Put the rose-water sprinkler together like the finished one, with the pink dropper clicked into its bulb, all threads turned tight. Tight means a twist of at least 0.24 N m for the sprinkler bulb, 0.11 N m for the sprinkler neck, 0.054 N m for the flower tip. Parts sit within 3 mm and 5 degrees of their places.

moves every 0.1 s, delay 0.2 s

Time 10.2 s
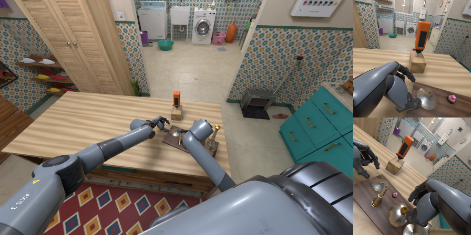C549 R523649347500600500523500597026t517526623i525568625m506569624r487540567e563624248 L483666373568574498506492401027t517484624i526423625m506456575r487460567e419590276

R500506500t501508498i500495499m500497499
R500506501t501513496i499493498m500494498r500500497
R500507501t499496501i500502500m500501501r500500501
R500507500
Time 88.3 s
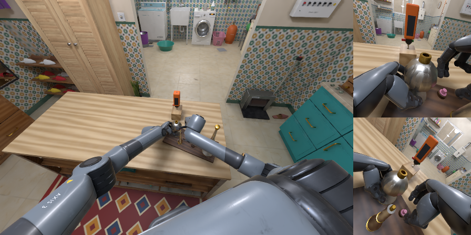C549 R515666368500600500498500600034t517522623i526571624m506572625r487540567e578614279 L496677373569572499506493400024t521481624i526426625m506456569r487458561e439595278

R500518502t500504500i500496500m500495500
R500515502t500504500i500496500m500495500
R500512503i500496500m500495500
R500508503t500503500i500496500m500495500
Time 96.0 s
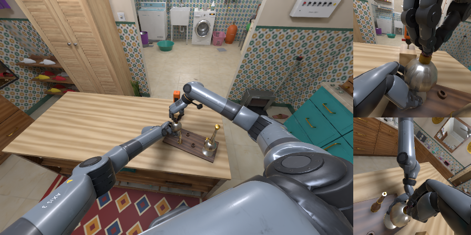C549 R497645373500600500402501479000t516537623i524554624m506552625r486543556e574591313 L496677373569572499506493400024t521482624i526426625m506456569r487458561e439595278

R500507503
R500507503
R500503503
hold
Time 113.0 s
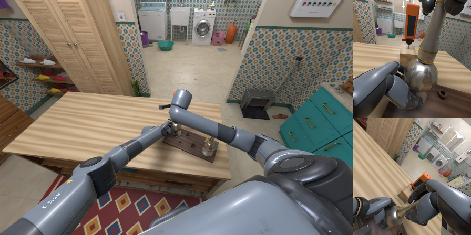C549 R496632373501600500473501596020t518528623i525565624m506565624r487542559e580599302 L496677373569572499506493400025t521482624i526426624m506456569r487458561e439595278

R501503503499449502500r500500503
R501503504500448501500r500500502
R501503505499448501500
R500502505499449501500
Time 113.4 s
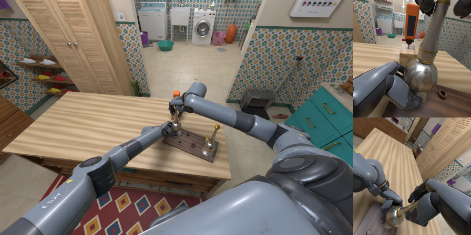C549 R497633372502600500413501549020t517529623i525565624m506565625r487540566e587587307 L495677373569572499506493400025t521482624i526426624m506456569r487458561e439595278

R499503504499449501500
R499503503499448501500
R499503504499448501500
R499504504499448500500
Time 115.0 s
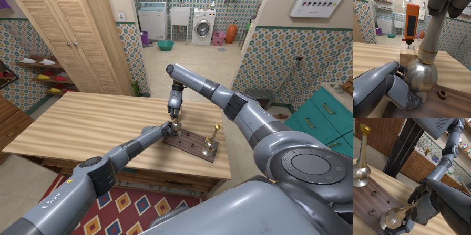C549 R498633373500600501464501407013t517531623i525561624m506560625r487540567e552578327 L496677373569572499506493400025t521482624i526426624m506456569r487458561e439595278

R500504503499518500500t502518494i499493498m500492496r500500497
R500504503500532500500t504527489i499487496m500488494
R500503502500544500500t504528487i499487495m500487493r500500497
R501503502499549501500t504528488i499487495m500487494r500500497e549508479
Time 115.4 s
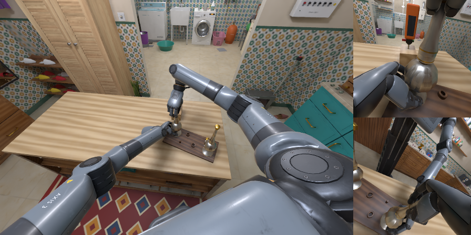C549 R498633373501600501437502422007t516535623i525559624m506558623r487540564e560580324 L496677373569572499506493400025t521482624i526427624m506456569r487458561e439595278

R501503502499550501500t504526489i499488495m500488494r500500497
R500503502499549500500t504524491m500488495r500500497
R500504502499550500500t504522491i499490496m500489495r500500497
R500504503499550500500t504519493i499491497m500490496
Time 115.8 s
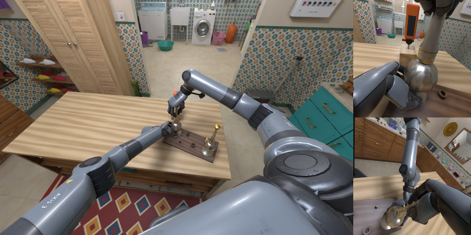C549 R497633373501600500403501476007t516535622i525559624m506558624r487540561e579584315 L496677373569572499506493400025t521482624i526426624m506456569r487458561e439595278

R500504503500549500500t504517494i499492497m500492496r500501498
R499504502500549500500t503515495e509517481
R499505503500550500500t503514496i499492498m500493497r500501499
R499505503499550500500t503513496i499493498r500501499
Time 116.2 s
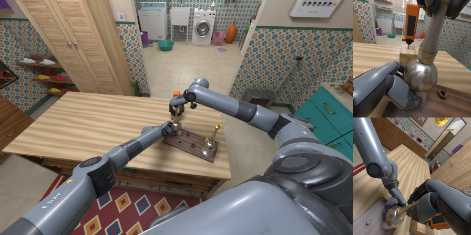C549 R497633373501600500413501549007t516535623i525560624m506558624r487541558e588587306 L496677373569572499506493400025t521482624i526426624m506456569r487458561e439595278

R499505503499550499500r500501499
R498505504500550499500r500501499
R499505504500550499500t502512496m500494498r500501499
R499506504499550499500
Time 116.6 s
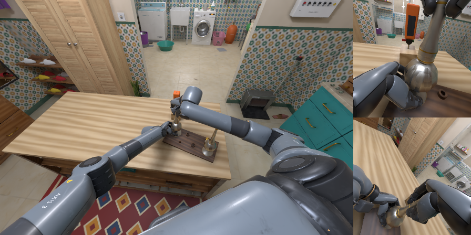C549 R497633373500600499470501595007t517535623i525560624m506558624r487542557e578600302 L495677373569572499506493400025t521482624i526426624m506456569r487458561e439595278

R499506505499550499500t502512496i500494498m500495498
R499506504499550498500t502512496e448509509
R499506504499546498500m500496498e451504508
R499506504499529499500
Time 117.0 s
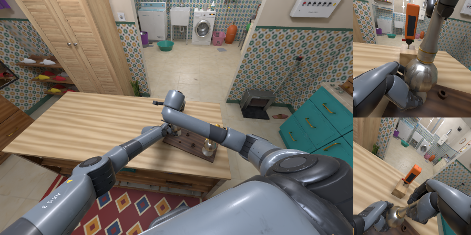C549 R496633373498600500544501590007t516534623i525559624m506557624r486543556e558607305 L496677373569572499506493400025t521482624i526426625m506456569r487458561e439595278

Rt503513496m500495498
Rt503514496i500494498
R500506504499500499500t503515495i499493497
hold
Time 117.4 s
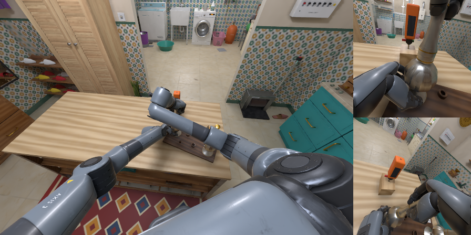C549 R496633373499600500572500569008t516534623i525559624m506557624r486543556e550608306 L496677373569572499506493400025t521482624i526426625m506456569r487458561e439595278

hold
R500504504
hold
hold
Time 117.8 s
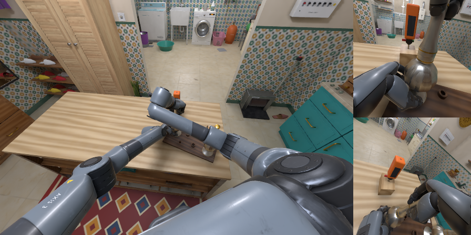C549 R496633373500600500572500569007t516535623i525559624m506558624r486543556e550607306 L496677373569572499506493400025t521482624i526426625m506456569r487458561e439595278

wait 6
R500505504500496500500t501507498i500497499m500497499
R500505504500490500500t500499500i500501500m500501500
R501505504500473501500
R501505504499457501500t500498500i500501500m500502500
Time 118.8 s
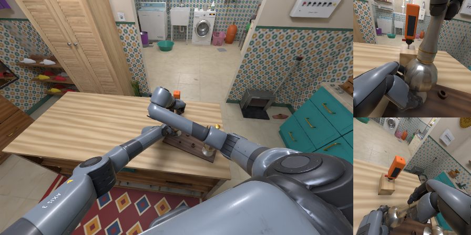C549 R496633373500600500569500572008t517534623i525560624m506557624r486543556e552607306 L496677373569572499506493400024t522482624i526426625m506456569r487458561e439595278

R501505503499450501500t500499500i500502500m500503500e552487495
R501504502500448501500t500498500i500503500m500503500e552482495
R501503502500448501500i500502500e546479495
R500502503500448501500i500499500
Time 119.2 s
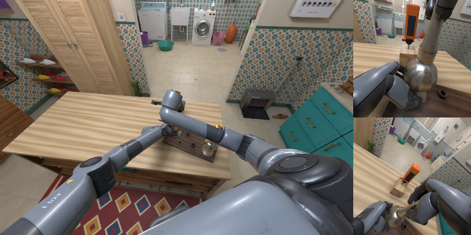C549 R497634373500600499513501599013t517531623i525561624m506560624r486543556e573603303 L496677373569572499506493400025t521482624i526426624m506456569r487458561e439595278

R500502503500448501500t500499500i500500501m500503500r500499504
R501502503500448501500t500499500i500501500r500497506
R501502504500449502500i500502500r500498506
R501502504499450502500r500499505
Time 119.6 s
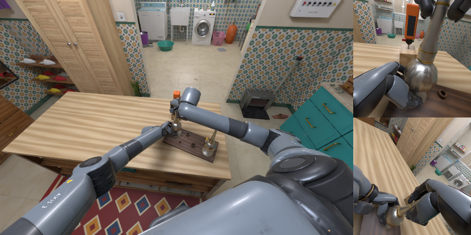C549 R497634373502600500439501579016t516530623i525563624m506563624r487542558e586591304 L496677373569572499506493400025t521482624i526426624m506456569r487458561e439595278

R501502504499451501500r500500504
R500501504500451501500r500500503
R499502504499449501500r500500502
R499502504499449501500
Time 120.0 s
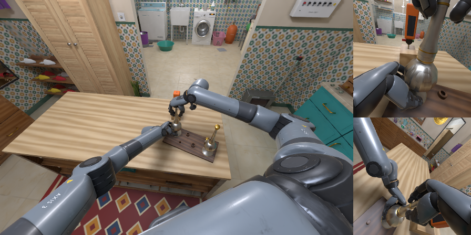C549 R498634373502600501401502516018t516529623i525564624m506564624r487540565e584582312 L495677373569572499506493400025t521482624i526426624m506456569r487458561e439595278

R498502503499448501500t500499500r500500501
R499503503499448500500
R499503504499447500500
R499502504500449500500
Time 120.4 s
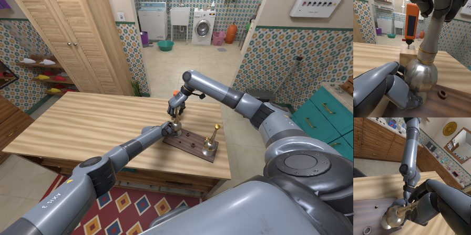C549 R498633373500600501418501442019t516529623i525564624m506564624r487540566e566580323 L495677373569572499506493400025t521482624i526426624m506456569r487458561e439595278

R498502503500465500500
R499502503499486499500
hold
hold
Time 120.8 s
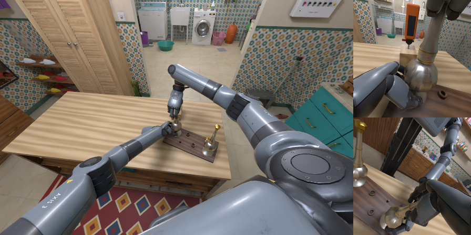C549 R498633373500600501465501406019t516529623i525564624m506564624r487540567e552577327 L496677373569572499506493400025t522482624i526426624m506456569r487458561e440595278

R500504503500501500500t500501500m500499500
R500504504500502500500t500504500i500497500m500496500
R500504504499503500500
R500503503499505500500t500504500i500497500m500496500
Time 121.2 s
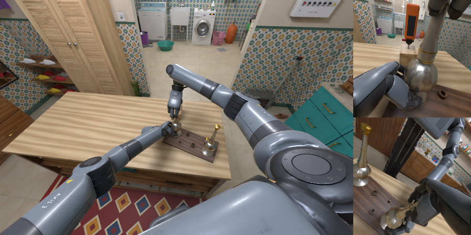C549 R498633373500600501465501406019t516529623i525564624m506564624r487540567e552577327 L496677373569572499506493400025t521482624i526426624m506456569r487458561e439595278

R500503503500511500500t500504500i500496500m500497500
R500503503500518500500t501503499i500499500m500499500
R501504503499531500500t502513496i500496499m500496498r500500498e532505491
R501504503499544500500t503521492i499492497m500492496r500500497e544506485
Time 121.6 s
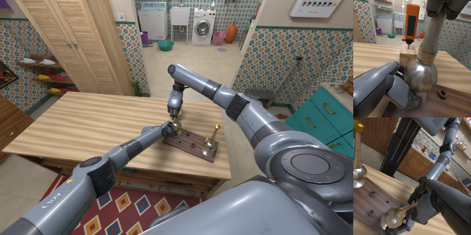C549 R498633373500600501453501412011t516532624i525560624m506560624r487540567e557579326 L496677373569572499506493400025t521482624i526426624m506456569r487458561e439595278

R501503502499549500500t503523491i499490496m500491495
R500503502499549500500t504523491i499489496m500490495r500500497
R500503502500549500500m500489495r500500497
R500503502500549500500
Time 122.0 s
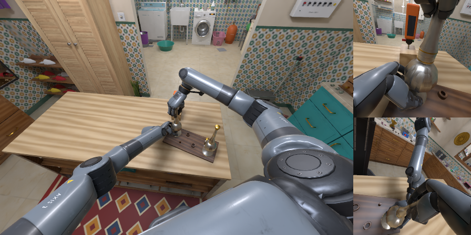C549 R497634373501600500409501459007t516535622i525559624m506559624r487540564e575582318 L495677373569572499506493400025t521482624i526426624m506456569r487458561e439595278

R500503503500549501500t504521491i499490496r500500497
R499503503500548501500t504518492i499491496m500490495
R499503503500548500500t504517493m500491495r500501497
R499504503500549500500i499491497m500491496
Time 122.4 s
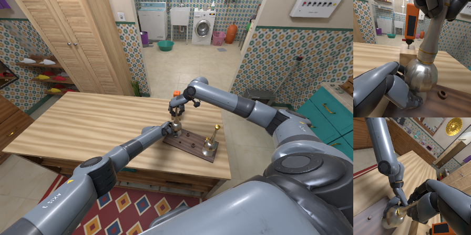C549 R497634373501600500405501531007t516536622i525560624m506559624r487540560e588583308 L496677373569572499506493400025t521482624i526426624m506456569r487458561e440595278

R499503503500549500500t503519492i499490496m500490495r500501498
R499503504500550499500t503521492i499489496r500501498
R499504505500550499500r500501499
R499504505499550499500r500501499
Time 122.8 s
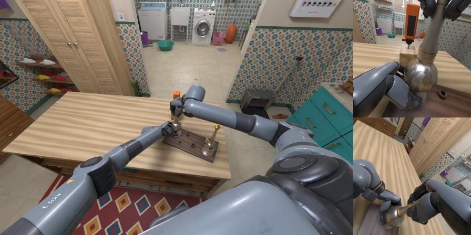C549 R497634372500600499451501587007t516536622i525560624m506559623r487541558e584594304 L496677373569572499506493400025t521482624i526426624m506456569r487458561e439595278

R499504505499550499500
R499504505500550498500
R500504505499550498500
R500504505499548499500
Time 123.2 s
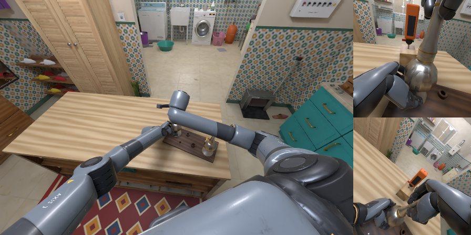C549 R496634373499600500524501597007t516536622i525559624m506559623r486542556e566604305 L496677373569572499506493400025t522482624i526426625m506456569r487458561e440595278

R500504504499531499500t504520492e467502506
hold
R501504504499502499500
hold
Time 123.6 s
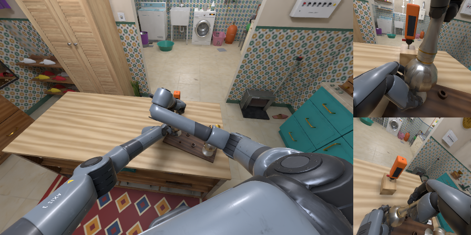C549 R497633373499600500572501569007t516535622i525559624m506559623r486542556e552606307 L496677373569572499506493400024t522482624i526426625m506456569r487458561e440595278

Rt503516494i499492497m500493497
R500504504500496500500t501506498i500497499m500497499
R500504504500491500500t500499500i500501500m500501500
R501504504500475500500t500499500i500501500m500502500
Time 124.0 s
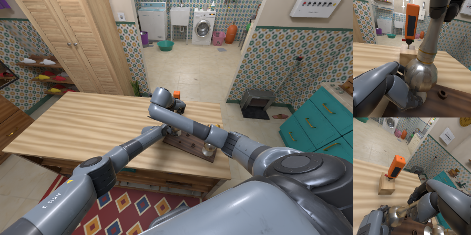C549 R496633373499600500572500569007t516535622i525559624m506559623r486542556e552606307 L496677373569572499506493400024t522482624i526426625m506456569r487458561e439595278

R501504504500458500500t500499500i500502500m500503500
R501503503500450501500t500499500i500502500m500502500e552486495
R502503502499449501500m500502500
R502503502500449501500i500499500
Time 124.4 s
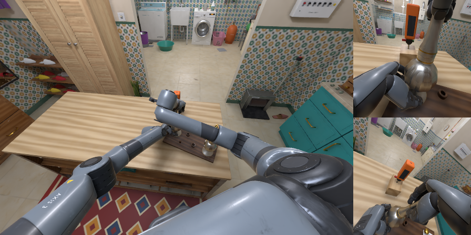C549 R496634373500600500533500594012t516532623i525561624m506561623r486542556e568603305 L496677373569572499506493400024t522482624i526426625m506456569r487458561e439595278

R500503503500449501500i500499500
R500502503500448501500e533468503
R501502503500448501500
R501502503500450501500
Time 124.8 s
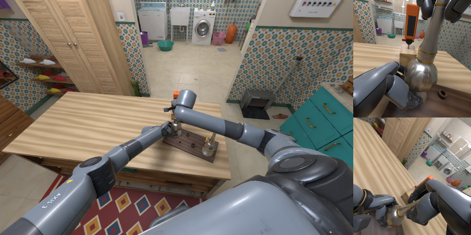C549 R497634373501600500457501590014t516532623i525562624m506562623r486542556e585592304 L495677373569572499506493400025t521482624i526426624m506456569r487458561e439595278

R501502504499452501500
R501502504499452501500
R500502504499452501500
R500502504499451501500
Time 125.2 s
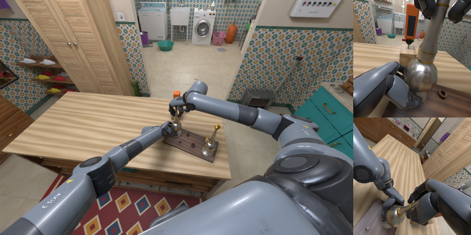C549 R497634373502600501404502528014t516532623i525562624m506563623r486542556e587580311 L495677373569572499506493400025t522482624i526426624m506456569r487458561e439595278

R499502504499448501500
R499502504499448501500i500498499
R499503503499448500500
R499503503499448500500i500499500
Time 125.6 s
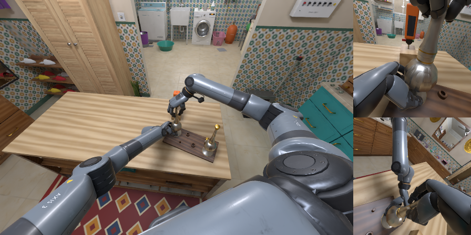C549 R498634373501600501407501463014t516532623i525562624m506563623r486542556e573579320 L495677373569572499506493400025t522482624i526426624m506456569r487458561e439595278

R499503504499448500500
R499503504499461499500t500498500i500502501r500499503
R499502503499482499500i500503501m500501501r500499505
Rr500499505
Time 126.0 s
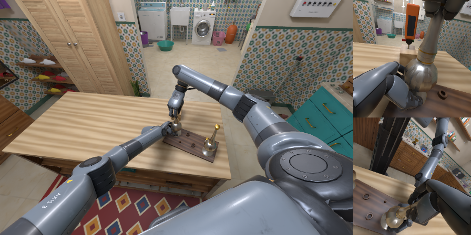C549 R498634373499600501458501409013t516532623i525561624m506563623r486542556e553576327 L496677373569572499506493400025t522482624i526426624m506456569r487458561e439595278

Rr500499504
Rt501499501r500499506
R499504504500501500500t501503501i500496500m500495500
R499504503500502500500
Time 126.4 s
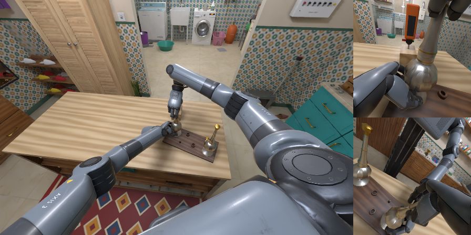C549 R498633373500600500466500406017t516530623i525563624m506564624r487541562e551576328 L495677373569573499506493400025t521482624i526426624m506456569r487458561e439595278

R500503503500503500500t500505500i500495500
R500503503499503500500t500504499i500499500m500499500
R500503503499508500500t501513496i500496498m500496498r500500498
R500503503500515500500t502520493i499492497m500492496r500500497
